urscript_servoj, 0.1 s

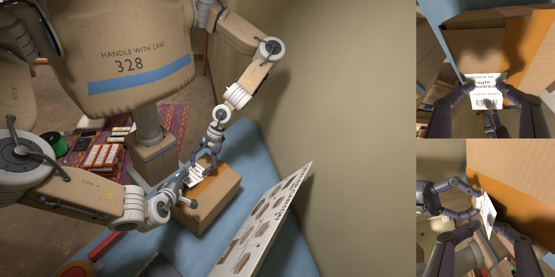R joints 74 21 -129 75 -8 42 -129, 307 -50 164, -37 75 -55, 12 -55 -83, 16, tips 0 -17 145, 0 16 146. L joints 73 20 -114 103 -35 -17 -16, 300 29 146, 3 -47 -88, 100 5 0, 37, tips 0 27 146, 0 -27 146. Torso joints 720. Base. Camera 601 -288 741, -46 54 -70, 71 70 7
servoj([1.2883, 0.3714, -2.2536, 1.3041, -0.1362, 0.7411, -2.2428]) # right
rq_move(222) # right
set_thumb([0.000, -0.017, 0.145]) # right
set_index([0.000, 0.016, 0.146]) # right
servoj([1.2776, 0.3508, -1.9877, 1.8031, -0.6038, -0.2946, -0.2712]) # left
rq_move(180) # left
set_thumb([0.000, 0.027, 0.146]) # left
set_index([0.000, -0.027, 0.146]) # left
set_torso([0.720])
set_base([0.000, 0.000, 0.0000])

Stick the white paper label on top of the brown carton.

servoj([1.2893, 0.3724, -2.2537, 1.3048, -0.1367, 0.7412, -2.2426]) # right
rq_move(167) # right
set_thumb([0.000, -0.026, 0.145]) # right
set_index([0.000, 0.035, 0.146]) # right
servoj([1.2717, 0.3474, -1.9915, 1.7957, -0.6015, -0.2973, -0.2759]) # left
rq_move(181) # left
set_thumb([0.000, 0.026, 0.146]) # left
set_index([0.000, -0.025, 0.147]) # left
set_base([0.000, 0.000, -0.0001])
